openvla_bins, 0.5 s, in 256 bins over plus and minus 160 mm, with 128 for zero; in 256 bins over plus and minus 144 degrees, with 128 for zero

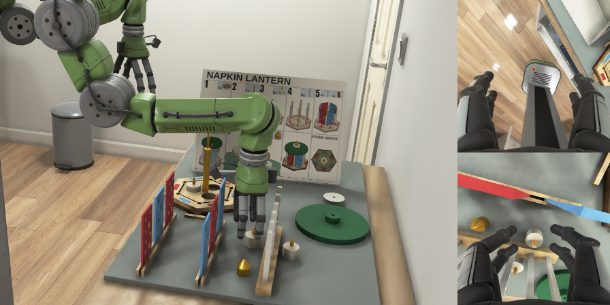R 41 157 1203, -7 93 37, -9 -38 92, 54, tips 18 -35 147, 18 35 146, -18 36 146, -18 -37 146. L -277 -190 1591, -7 93 37, 65 32 -68, 126, tips 18 74 147, 18 -74 147, -18 -74 147, -18 74 147. Base. Camera 657, 7 -93 -37

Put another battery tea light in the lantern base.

125 144 135 128 128 128 26 128 141 128 128 114 128 128 117 128 128 140 128 128 128 128 128 128 128 255 128 128 128 128 128 128 128 128 128 128 128 128 128 128 128
